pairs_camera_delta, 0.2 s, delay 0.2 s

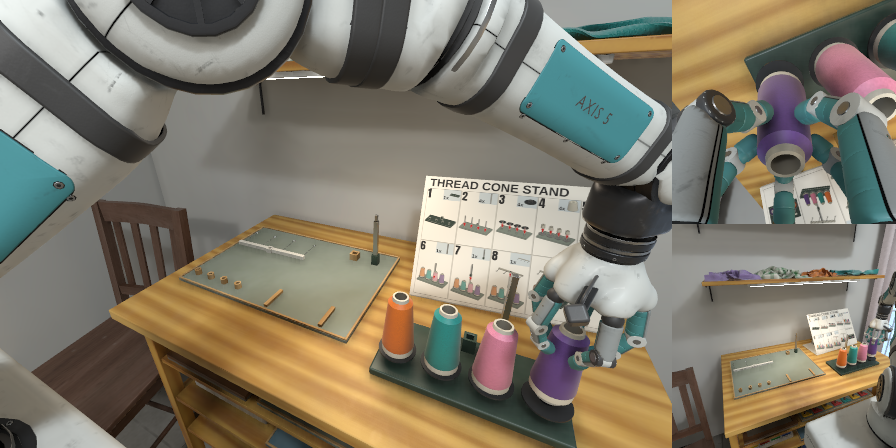R 316 161 420, 4 88 48, 21 -48 86, 40, tips 0 -28 147, 26 -8 147, 16 22 148, -17 23 146, -26 -8 147. Base. Camera 490, -3 -91 -42

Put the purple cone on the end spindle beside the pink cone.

position x=+2 y=+23 z=+10 rotation rx=+0.0 ry=+0.0 rz=-0.1 grip=-15 thumb thumb_x=+0 thumb_y=+9 thumb_z=-4 index index_x=-13 index_y=+4 index_z=-6 middle middle_x=-10 middle_y=-14 middle_z=-7 ring ring_x=+8 ring_y=-9 ring_z=-5 little little_x=+14 little_y=+5 little_z=-7 | base forward=+0 left=+0 turn_left=+0.0
